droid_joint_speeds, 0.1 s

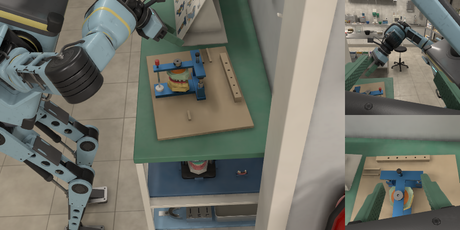R joints 147 45 -101 128 71 -67 -108, 504 -117 251, 68 23 -70, 33 -94 0, 60. L joints 87 38 -1 111 -47 82 -26, 371 193 449, -14 -99 -7, -97 15 -18, 110. Torso joints 408. Camera 514 -1193 990, -3 71 -70, 100 -3 -6

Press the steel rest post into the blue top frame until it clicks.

[0.02, 0.22, 0.02, 0.40, -0.20, -0.10, 0.20, 0.46, -0.01, 0.00, 0.01, -0.01, 0.00, 0.01, -0.01, 0.00, 0.000]
